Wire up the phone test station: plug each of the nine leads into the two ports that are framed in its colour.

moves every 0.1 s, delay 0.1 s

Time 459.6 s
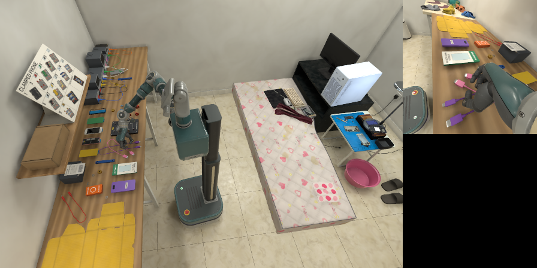C553 R371815464536591479461494408009t518530605i518564607m506543573r490540565l478539559e420734537

R506491519500474499500e487500492
R506498521500472500500e484499490
R506504520500473500500e483504488
R506509518500476500500t500499500e484507488
R506511515500480500500
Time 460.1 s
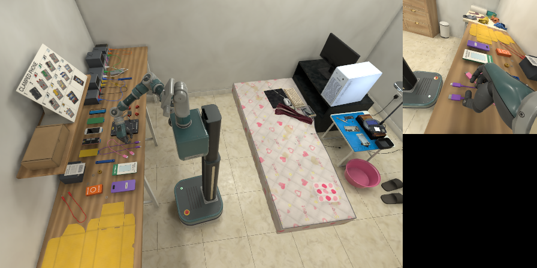C553 R374816475542591496505493400012t517528607i518566608m506543574r490540566l479539560e413735532

R504509510501486500500
R503507506501491500500
R502504503
R502501501
hold
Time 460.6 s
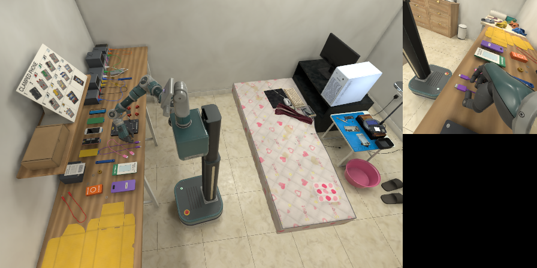C553 R375818478542591501516494402012t517528606i518566608m506543574r490540566l479539560e410737530

hold
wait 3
R504504497500498500500
R508510495500497500500
R510517494501497499500
R510519495501498499500
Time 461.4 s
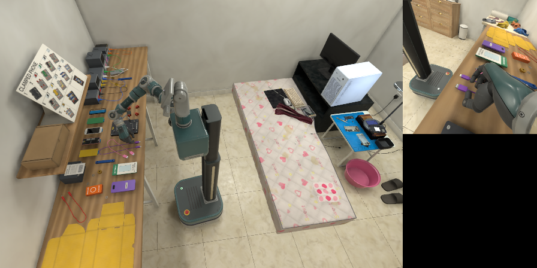C553 R376821477542591502519494402012t517528606i518566608m506543574r490540566l479539560e409738529

R508518496500498500500
R505514499
R502509499
R501505499
hold
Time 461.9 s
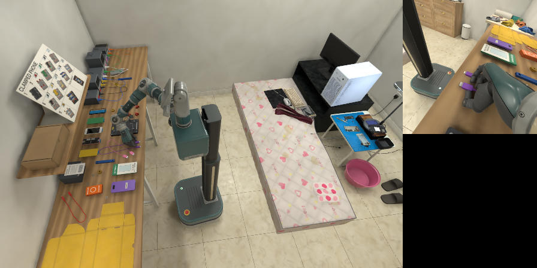C553 R379828476543590503521493402012t518528606i518565607m506543574r490540566l479539560e408741527

Rt500505500i500496500
hold
hold
Ri500496501
Rt500502500
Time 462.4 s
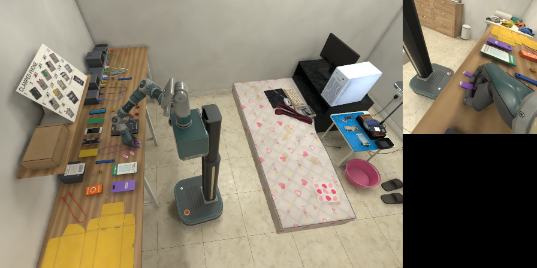C553 R378828475543590502521493403007t518532606i518563607m506543574r490540566l479539560e408741527

Ri500496501
Rt500502500i500495500
R502505502t500498500i500499500
Rt500504497i500495497m500500499r500500499l500500499
Rt501509495i502490495m500500497r500500497l500500497
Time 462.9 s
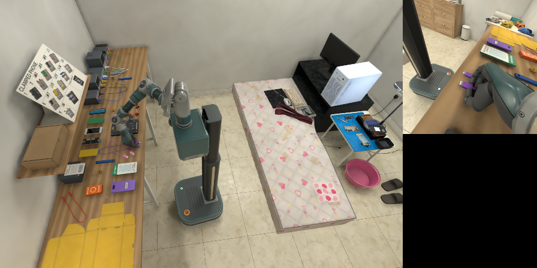C553 R378828475543590502521492403005t518533606i518562608m506543574r490540566l479539560e408741527

Rt501513493i502487493
Rt501512494m500500497r500500497l501500497
Rm500500497r500500497l501500498
Rm500500497l501500498
Ri502488495m500500497r500500497l500500498
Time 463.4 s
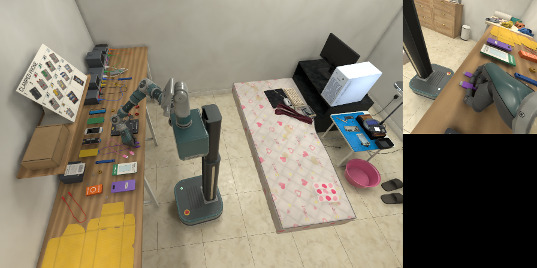C553 R378828475543590502521492403004t518534606i519561606m506544569r490540562l479539556e408741527

Rm500500497l500500498
hold
Rt501512493i501487494m500500497r500501497l500501498
hold
Rt501514492m500501498l500501498
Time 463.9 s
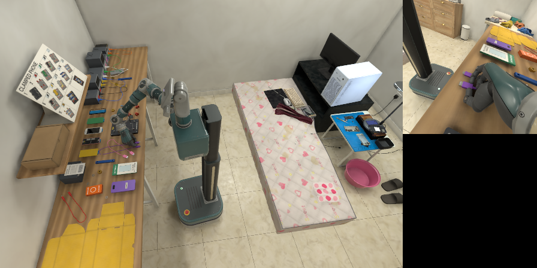C553 R378828475543590502521492402003t518534606i519561607m506544565r491541558l479540553e408741527

R502503501t502517490i502484491m500501498r499501499
R501500501i503483491l500501499
R502493500t502518489m500501499r499501499
R502484499r500502499
R501475498501495500500
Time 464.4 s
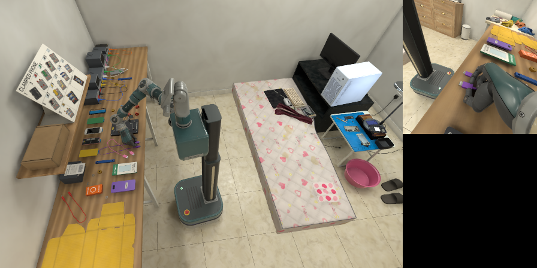C553 R378825476543590503521493402004t518534606i518561608m506545563r490542556l478541551e409740528

R501470498501490500500t501513492i502487493m500500499l500501499
R503469497501482499500t501508495i502491496r500501499
R504470498501475498500t501509495
R505472497500469498500t501511494i502489495e480491483
R505473497500466498500t501513493i502488494m500500501
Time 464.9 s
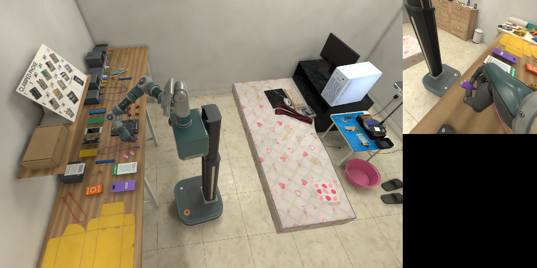C553 R379812476541590516547494412004t518534606i519561608m506545562r490544555l478542550e404735525

R506474497501464498500t501515491i502486492
R507475498502464498500t501517490i503485491r500499501l500499501
R507475499502464499500t502519489i504483490
R507475499502464499500
R506474498502464499500e486481484
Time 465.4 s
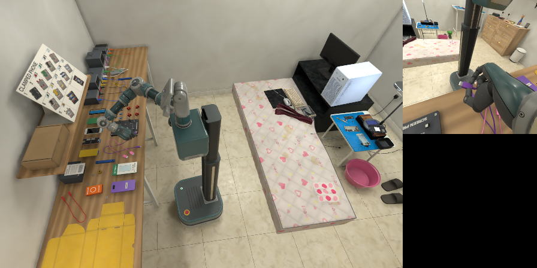C553 R380799476526588539590493457004t518534606i518561608m506545563r490543556l478542551e396731517

R504474498502464499500e486471480
R501473498502464500500t501517490i503484491e488463481
R500473498502464500500e490464480
R499472498502464500500t501515491i502486492r499501499e494465483
R497472497502464500500t501510494i499490495m500500499l501501499e497463484
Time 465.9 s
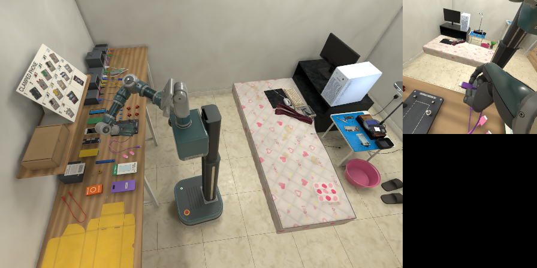C553 R379785476498587549598492519004t517534606i521560608m506545563r490543556l478542551e390714508

R496472497502465500500t502509495i501491495e501465489
R496471497502465501500e504470492
R496471498501464501500e509471498
R495471498501464501500e512471502
R495472498501464502500e516475508
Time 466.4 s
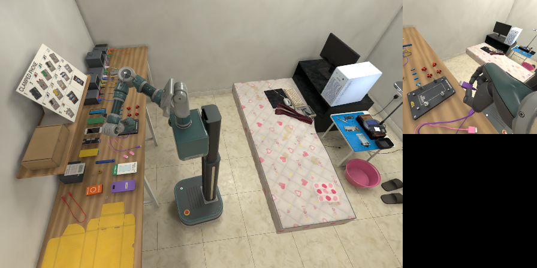C553 R375770474467586540567491574005t518534607i518560608m506545562r489544555l478542550e393697504

R495472498501464502500e519481516
R495471498501464502500e523487524
R494470498500465502500e528491531
R493468498500465503500e534497537
R491464497499465503500e540504543
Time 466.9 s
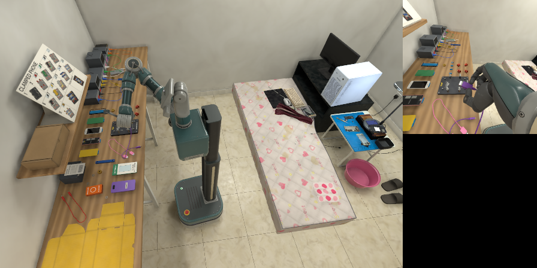C553 R371756473448585512511492599005t518534607i518560608m506545562r489544555l478542550e406690517

R489457495499466504500t500510494m500500501l500499501e543514546
R487451494498467505500t501513493i502489494e541529545
R485447493498468506500t501515492i502487493e535540540
R483445493497469506500t502516491i503485492
R483443493497471506500t502518489i503484490
